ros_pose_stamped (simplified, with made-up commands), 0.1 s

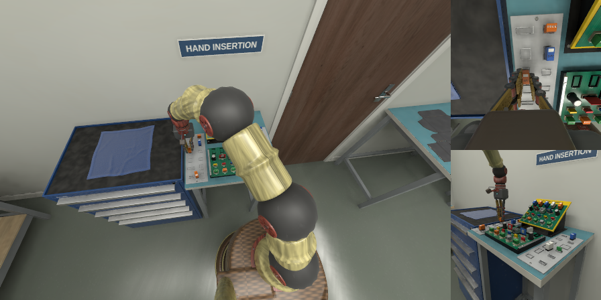R 581 349 51, 0 1 -100, 6 -100 -1, 15. Camera 50 192 820, 55 -5 -84, -8 -100 0
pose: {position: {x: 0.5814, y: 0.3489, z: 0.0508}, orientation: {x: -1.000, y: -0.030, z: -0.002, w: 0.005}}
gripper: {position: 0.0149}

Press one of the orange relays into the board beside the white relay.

pose: {position: {x: 0.5812, y: 0.3323, z: 0.0838}, orientation: {x: -1.000, y: -0.030, z: -0.001, w: 0.004}}
gripper: {position: 0.0071}
